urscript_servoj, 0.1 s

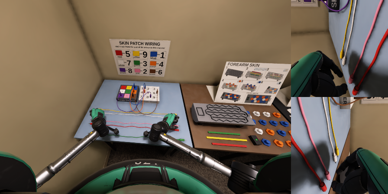R joints 11 25 -60 103 -39 -104 41, 351 -192 36, -2 -77 -64, 100 -7 5, 8, tips 15 31 124, 15 63 125, 7 44 74, -10 40 66, -21 40 59. L joints -8 37 -30 109 -37 -73 30, 392 341 36, 9 76 -64, -100 8 -5, 7, tips 15 -31 124, 16 -62 126, 7 -44 75, -10 -40 66, -21 -39 59. Torso joints 364. Base. Head 0 49. Camera 89 0 618, 64 0 -77, 0 -100 0
servoj([0.1879, 0.4312, -1.0467, 1.7954, -0.6740, -1.8072, 0.7215]) # right
rq_move(235) # right
set_thumb([0.015, 0.031, 0.124]) # right
set_index([0.015, 0.063, 0.125]) # right
set_middle([0.007, 0.044, 0.074]) # right
set_ring([-0.010, 0.040, 0.066]) # right
set_little([-0.021, 0.040, 0.059]) # right
servoj([-0.1412, 0.6464, -0.5205, 1.9038, -0.6371, -1.2706, 0.5230]) # left
rq_move(237) # left
set_thumb([0.015, -0.031, 0.124]) # left
set_index([0.016, -0.062, 0.126]) # left
set_middle([0.007, -0.044, 0.075]) # left
set_ring([-0.010, -0.040, 0.066]) # left
set_little([-0.021, -0.039, 0.059]) # left
set_torso([0.364])
set_base([0.000, 0.000, 0.0000])
set_head([0.0016, 0.8489])

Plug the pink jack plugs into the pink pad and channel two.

servoj([0.1885, 0.4274, -1.0469, 1.7823, -0.6742, -1.7991, 0.7279]) # right
rq_move(236) # right
set_index([0.016, 0.063, 0.126]) # right
set_middle([0.006, 0.043, 0.073]) # right
servoj([-0.1376, 0.6382, -0.5220, 1.8931, -0.6421, -1.2734, 0.5277]) # left
rq_move(236) # left
set_index([0.016, -0.063, 0.126]) # left
set_head([0.0012, 0.8478])
